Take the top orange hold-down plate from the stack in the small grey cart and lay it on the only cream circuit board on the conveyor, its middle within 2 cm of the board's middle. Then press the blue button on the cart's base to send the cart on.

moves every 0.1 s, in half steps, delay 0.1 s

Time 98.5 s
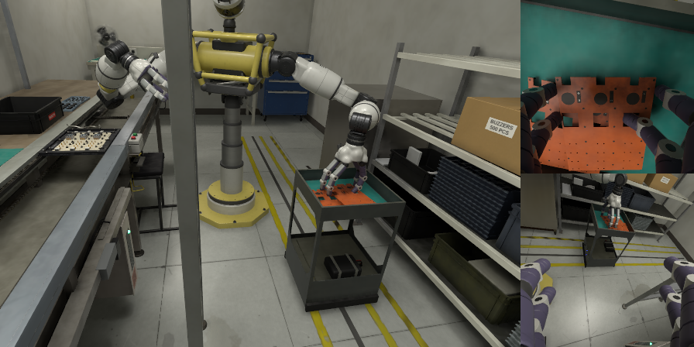C527 R399587618582554481499468405202t529383735i529616735m471616735r471384735e275614710 L615681581494600498593506536173t529597735i529398735m471400735r471543737e658601694

hold
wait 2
L500496500
L500490500
L499482498
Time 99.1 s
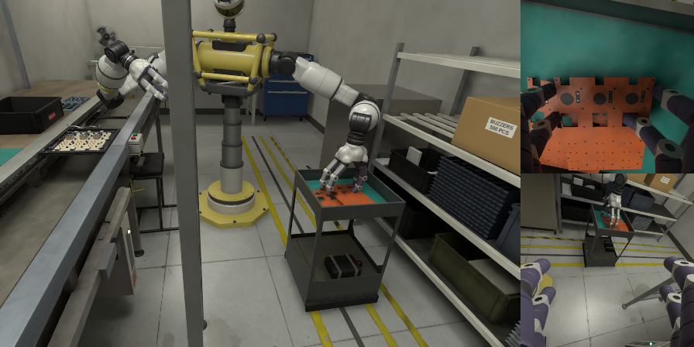C527 R399587618582554481499468405202t529383735i529616735m471616735r471384735e275614710 L615681581494600498593506536172t529594734i529397734m471398735r471541737e658601694

L499478498
L500474500
L500474500
L500484500
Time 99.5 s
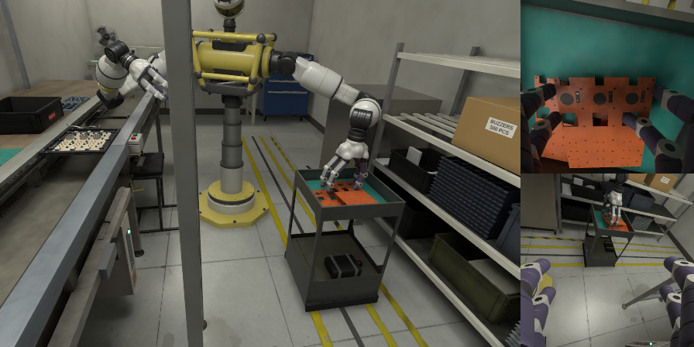C527 R399587618582554481499468405202t529383735i529616735m471616735r471384735e275614710 L615676581494600498593506536172t529594734i529397734m471398735r471541737e659599693

L500494500
hold
hold
R494500494507508500500t500505500i500495500m500495500r500505500 L500496500
R489500488515518503500 L500492500
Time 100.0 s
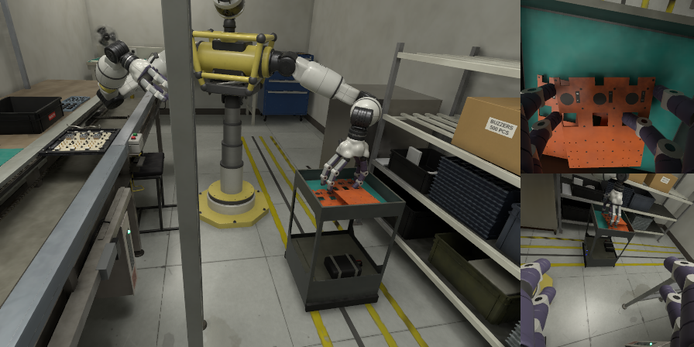C527 R399587618582554481499468405202t529383735i529616735m471616735r471384735e275614710 L615674581494600498593506536172t529594734i529397734m471398735r471541737e659598693

R481498483523526503500t500504500i500496500m500496500r500504500 L500490500
R479498480527530503500t500501501i500497501m500497501r500503501 L500492500
R477498476529534502500t500509503i500485504m500485504r500515504 L500494500
R478500478529534502500t500502501i500496501m500496501r500504501 L500492500
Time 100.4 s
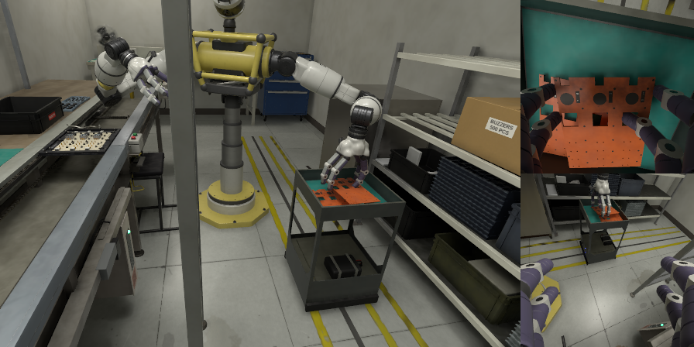C527 R395587615577559475481484403197t529389735i529611735m471611735r471389735e273609709 L615673581494600498593506536172t529594734i529397734m471398735r471541737e659598693

R478500478527534503500t500509502i500485503m500485503r500515503 L500492500
R481500479525534504500t500499499i500501499m500501499r500499499 L499492498
R487502482520528502500t500496498i500509497m500509497r500492497 L500492500
R491500489512518500500 L500492500
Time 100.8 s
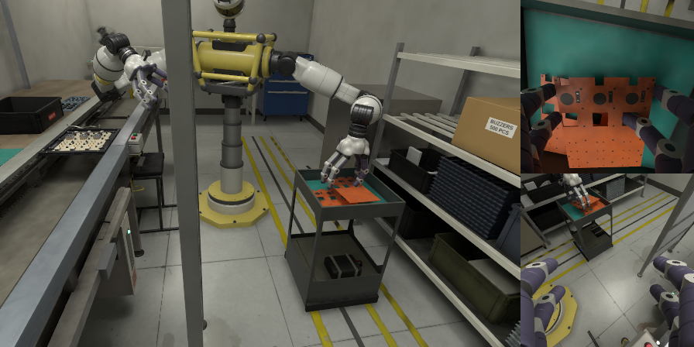C527 R390588609568566470456505410176t529397737i529598738m471598738r471402738e271602706 L615671581494600498593506536172t529594734i529397734m471398735r471541737e660597693

R495500496505508501500i500507498m500507498
Rr500497499
hold
L500498500
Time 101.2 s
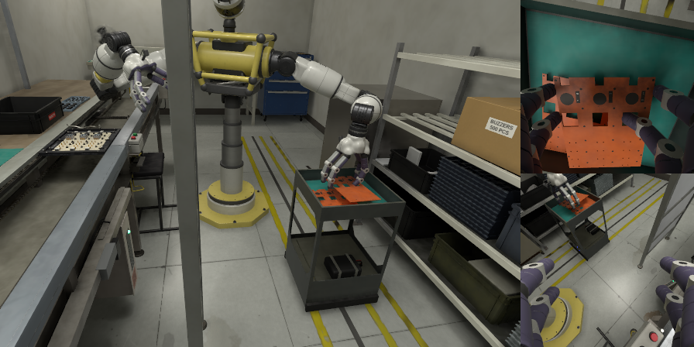C527 R389588608565569469448510415194t529390735i529609735m471609735r471391735e271600705 L615670581494600498593506536172t529594734i529397734m471398735r471541737e660597693

R499500498500502500500 L500496500
R498500497504506500500 L498486501
R496502493509512499500 L497470502
R494502490513520499500 L490440503499502498500
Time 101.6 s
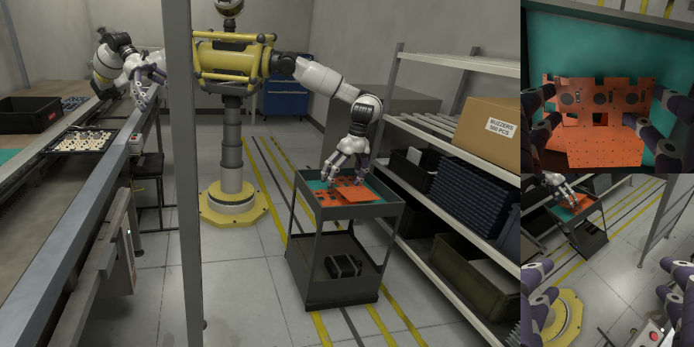C527 R389588607565569468447511416194t529390735i529609735m471609735r471391734e271600705 L615669581494600498593506536172t529594734i529397734m471398735r471542737e660596693

R495502487516526500500 L478418506497506499500
R495502487516528500500 L452418505497512499500
R495504487516526500500 L430440506496518498500
R496506486515526498500 L413458506495524496500
